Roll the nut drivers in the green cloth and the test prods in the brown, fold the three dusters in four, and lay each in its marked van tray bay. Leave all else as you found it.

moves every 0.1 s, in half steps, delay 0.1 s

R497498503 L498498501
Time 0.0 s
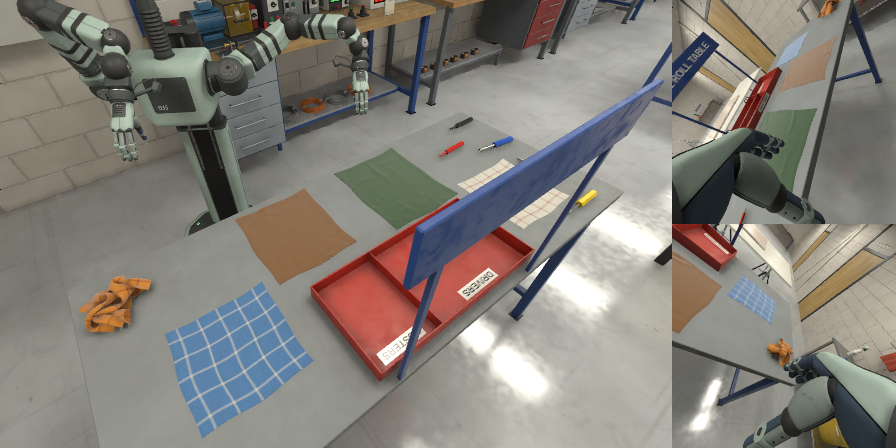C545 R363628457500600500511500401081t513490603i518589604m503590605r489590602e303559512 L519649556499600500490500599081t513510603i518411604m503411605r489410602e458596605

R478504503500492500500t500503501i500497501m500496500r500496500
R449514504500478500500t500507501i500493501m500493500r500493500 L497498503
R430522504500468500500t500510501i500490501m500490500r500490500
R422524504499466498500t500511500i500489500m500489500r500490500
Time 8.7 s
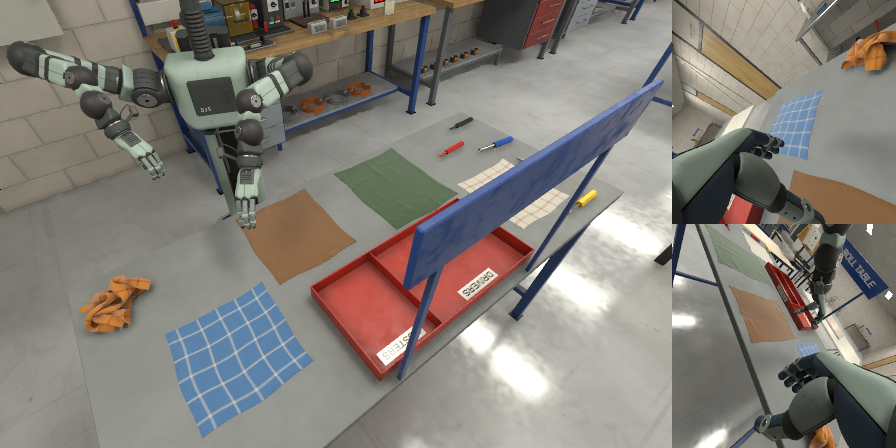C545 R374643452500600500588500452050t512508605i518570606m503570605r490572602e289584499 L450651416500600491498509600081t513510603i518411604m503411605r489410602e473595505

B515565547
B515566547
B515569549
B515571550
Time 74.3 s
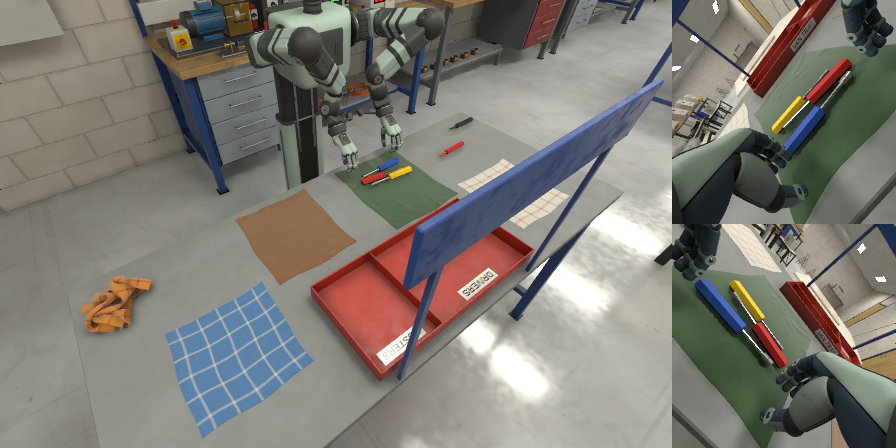C545 R511679503500600500558500419032t512517604i518562605m503562605r489562602e480576493 L549679531500600501442500581032t512483604i518438605m503439605r489438602e575584562

R497518503 L500518500
R498520501 L498518501
R498518501 L496518501
R499510503 L498510501
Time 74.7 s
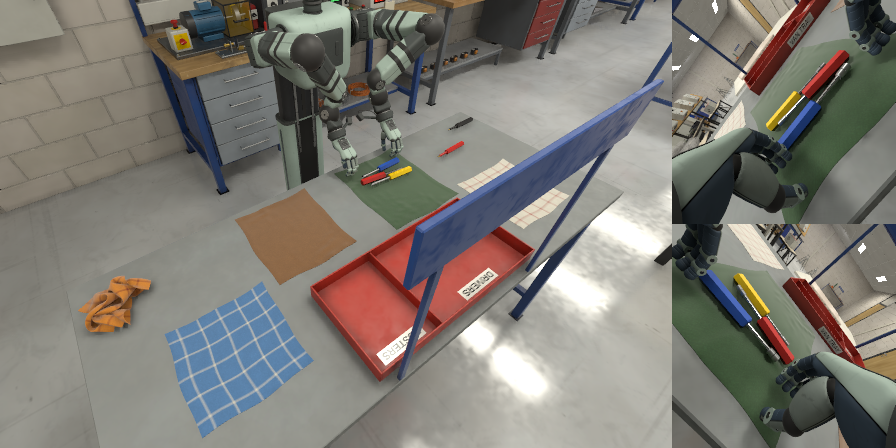C545 R511683503500600500558500419032t512517604i518562605m503562605r489562602e481580493 L549683531500600501442499581032t512483604i518438605m503439605r489438602e575587561

R499502503
hold
hold
hold
hold
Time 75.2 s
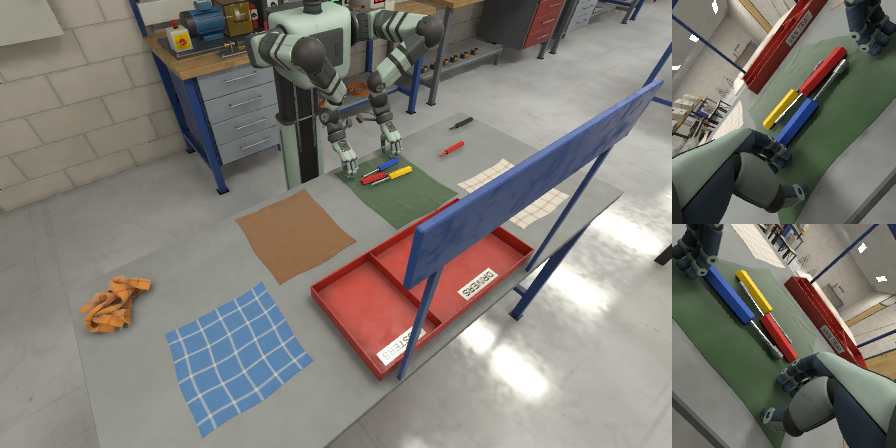C545 R511684503500600500558500419032t512517604i518562605m503562605r489562602e482582493 L549684530500600501442500581032t512483604i518438605m503439605r489438602e575588561

L496498501
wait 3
R499500503 L498500501
R499502503 L498502501
R499504503 L499504503
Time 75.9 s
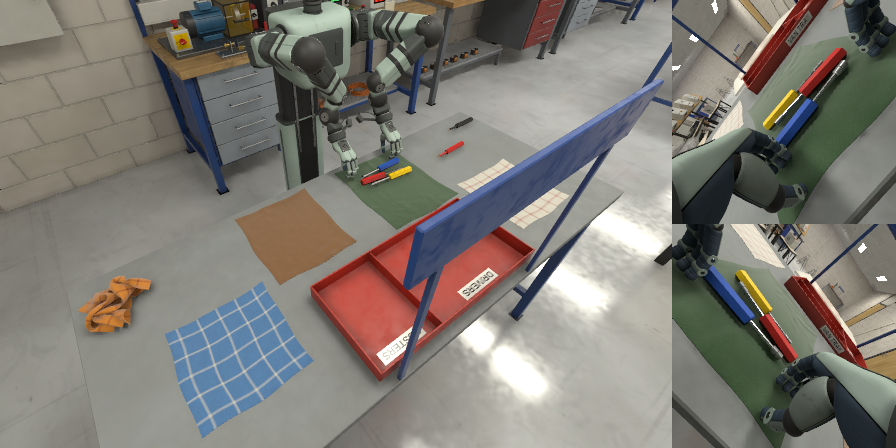C545 R511685503500600500558500419032t512517604i518562605m503562605r489562602e482582493 L549684530500600501442500581032t512483604i518438605m503439605r489438602e575589561

R499504503 L499504503
R499504503 L499504503
R499504503 L499504503
R499506503 L499504503
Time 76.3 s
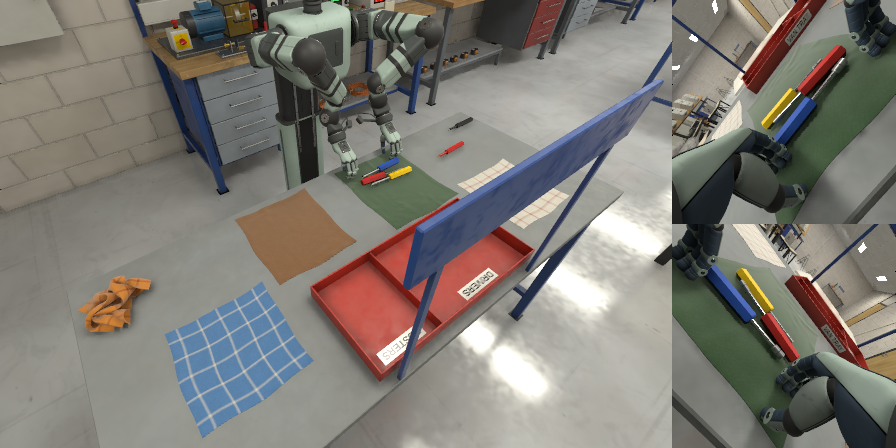C545 R511686503500600500558500419032t512517604i518562605m503562605r489562602e482583493 L549685530500600501442500581032t512483604i518438605m503439605r489438602e575589561

L499506503
hold
Lm500499500
R498504501 L498504501
